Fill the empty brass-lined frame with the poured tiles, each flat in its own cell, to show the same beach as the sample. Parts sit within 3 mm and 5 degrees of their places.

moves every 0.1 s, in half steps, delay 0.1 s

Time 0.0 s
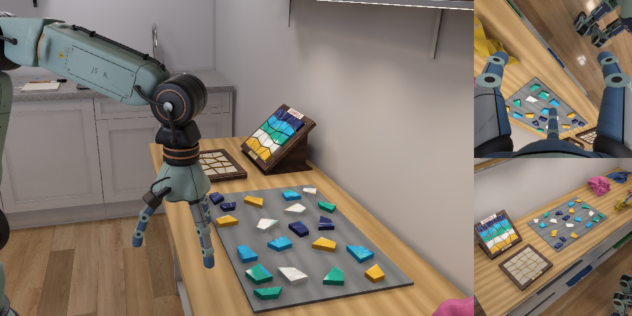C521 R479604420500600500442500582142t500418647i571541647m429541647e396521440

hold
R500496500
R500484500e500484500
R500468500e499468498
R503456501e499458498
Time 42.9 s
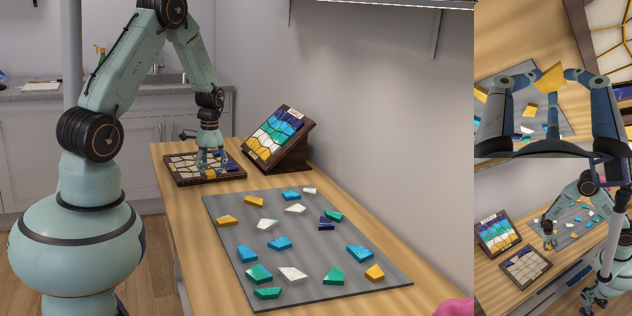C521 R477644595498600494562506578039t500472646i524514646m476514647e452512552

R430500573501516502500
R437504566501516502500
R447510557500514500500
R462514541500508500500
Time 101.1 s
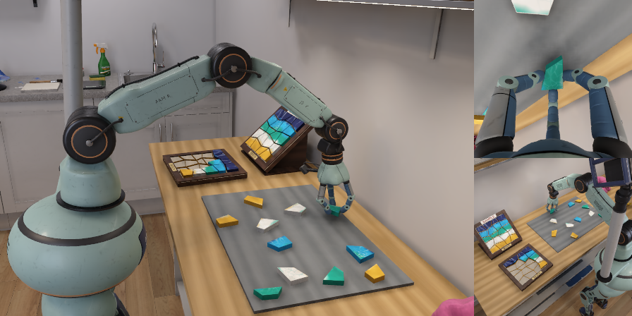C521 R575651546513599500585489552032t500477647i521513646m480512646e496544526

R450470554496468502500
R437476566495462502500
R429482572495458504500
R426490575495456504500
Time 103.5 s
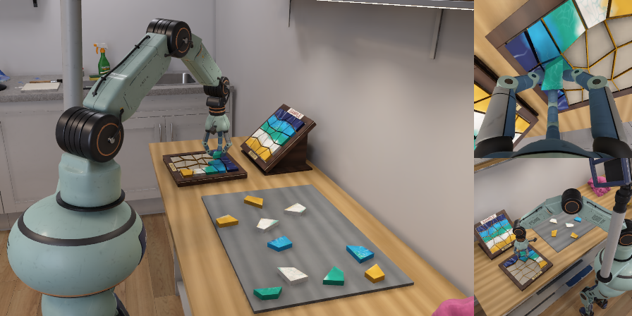C521 R483644643502600503419500558032t500477647i521513646m479512646e452533573

R428502574501456502500
R436506566503460501500
R446510555503466501500
R461514540500476500500
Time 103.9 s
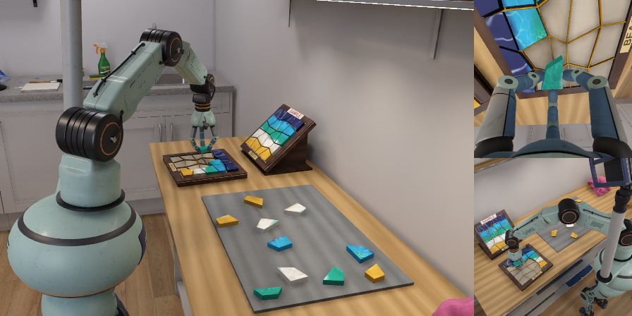C521 R468645658500600504405499530032t500477647i521513646m479512646e445541582

R475514527500486500500
R487510515503492501500
R494504505i494494497m507495497
R498502501
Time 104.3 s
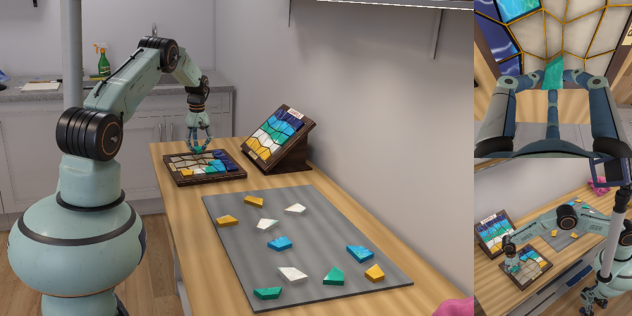C521 R463647664499600504402498520032t500477647i521513646m479512646e442546586

R500500500500500500500
hold
hold
hold
R500502500512500508500
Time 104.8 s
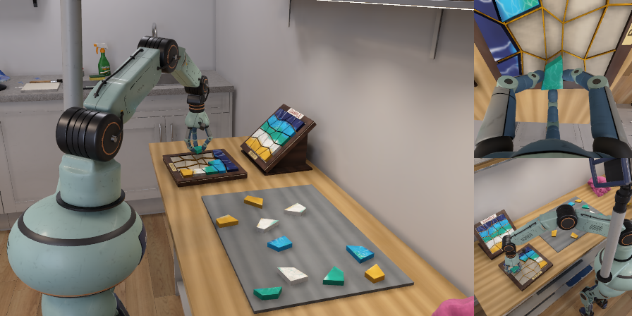C521 R463647664499600504402498520032t500477647i522512646m479512646e442546586

R500504500522500514500
R502506499519500513500
R502512499513500509500
R501516502
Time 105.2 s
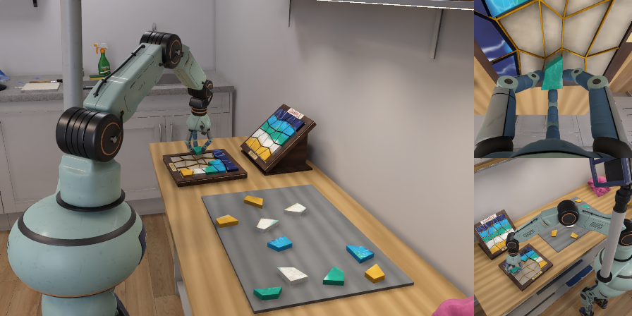C521 R463649664491598516403488519032t500476647i522512646m479512646e445542583

R500518500
R500516500
R500512500t500505498i495496498m505496498
Rt500502499i498499499m502499499
